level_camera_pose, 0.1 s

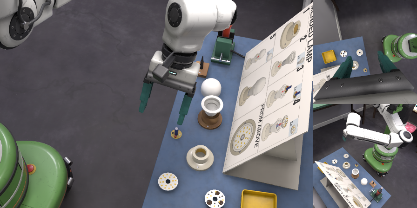R 11 848 584, -23 90 -36, -95 -12 29, 74. Camera 1126, 0 82 58, 100 0 0
R503712396477590464405488529074

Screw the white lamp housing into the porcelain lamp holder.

R511719406483595474405492530074
